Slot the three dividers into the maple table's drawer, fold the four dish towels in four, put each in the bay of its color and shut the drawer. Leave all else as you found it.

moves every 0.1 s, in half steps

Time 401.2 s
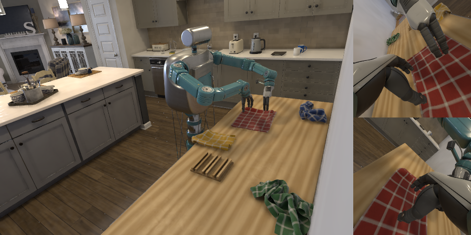C525 R606667611500600500566500576078t515500624i521593626m504593626e531614554 L639667611501600500537500593078t515500625i521407625m504407626e633613702

R501522528500490500500 L490522481500514500500
R503522526500490500500 L490522480500514500500
R503522524500488500500 L490520480500514500500
R501522526500488500500 L490522481500514500500
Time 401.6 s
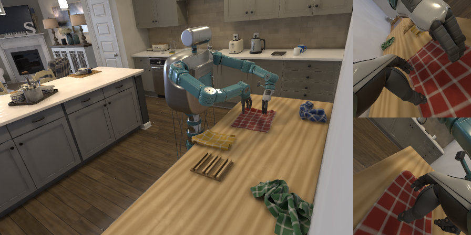C525 R607672616500600500559500581078t515500624i521593626m504593626e534617557 L637672607500600500547500588078t515500625i521407625m504407626e631615695

R501522524500490500500 L491522483500512500500
R502522520500492500500 L493524485500510500500
R503524514500494500500e508506509 L494524489500508500500
R500524510 L494524491500506500500
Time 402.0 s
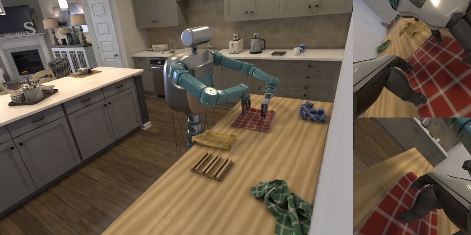C525 R607677620500600500555500584078t515500624i521593626m504593626e537620560 L636677604500600500553500585078t515500625i521407625m504407626e628618689

R501524506500498498500 L497524494
R501524504 L500526498
R500526502 L500526500e495504493
R500524500 L500524500
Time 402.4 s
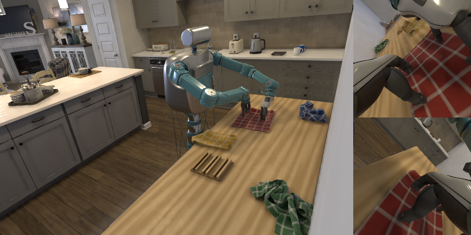C525 R607682621500600500554500584078t515500624i521593626m504593626e537622562 L635682604500600500554500584078t515500625i521407625m504407626e626620687

R500522500 L502522500
R498518500 L500518500
R500512500 L500510500
hold
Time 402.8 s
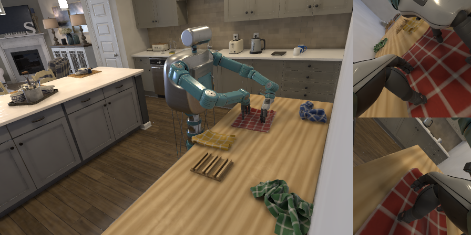C525 R607685621500600500554500584078t515500624i521593626m504593626e536624563 L635685604500600500554500584078t515500625i521407625m504407626e625621686

hold
L500500500
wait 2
R500502500 L500502500
R500504500 L500504500
R500506500 L500506500
R500506500 L500506500
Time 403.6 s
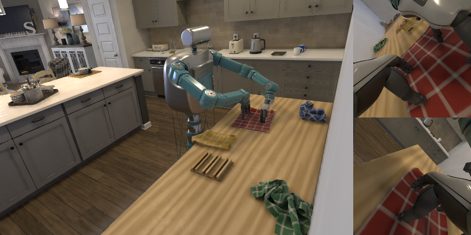C525 R607686621501600500554500584078t515500624i521593626m504593626e536624563 L635686604500600500554500584078t515500625i521407625m504407626e625622686

R500506500 L500506500
R500506500 L500506500
R500506500
R500506498500500502500m500501500 Lm500499500
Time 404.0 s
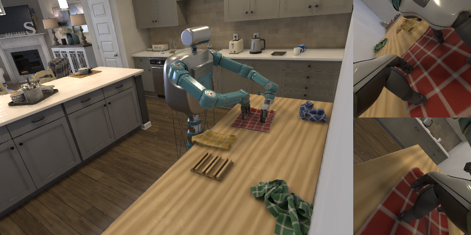C525 R607686621501600500554499584077t515500624i521593626m504592625e536625563 L635686603500600499554501584078t515500625i521407625m504407625e625622686

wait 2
Rt501500500m500502500
Rt501504500i500498500m500497500 Lt500498500i500503500m500503500
Rt500506500i500496500m500495500 Lt500496500i500505500m500505500
Rt500506500i500496500 L500506502
